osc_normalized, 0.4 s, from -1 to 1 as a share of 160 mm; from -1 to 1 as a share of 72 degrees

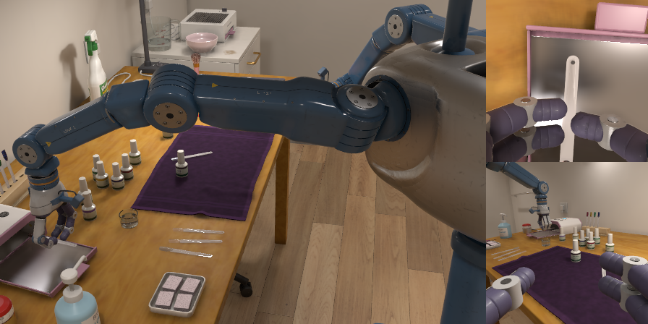R 620 -36 140, 0 100 0, 100 0 0, 55, tips 0 -37 145, 12 36 146, -12 35 146. L 477 701 44, 0 0 -100, -61 79 0, 3, tips 0 12 130, 12 -8 132, -12 -9 131. Camera -604 894 801, 74 -46 -49, -54 -84 -1

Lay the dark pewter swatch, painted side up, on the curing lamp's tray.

[0.000, 0.000, 0.000, 0.000, 0.000, 0.000, 0.12, 0.000, 0.000, 0.000, 0.000, 0.000, 0.000, 0.000, 0.000, 0.000, 0.011, 0.018, -0.149, 0.011, -0.006, 0.004, 1.00, 0.000, 0.000, 0.000, 0.000, 0.000, 0.000, 0.000, 0.000, 0.000]
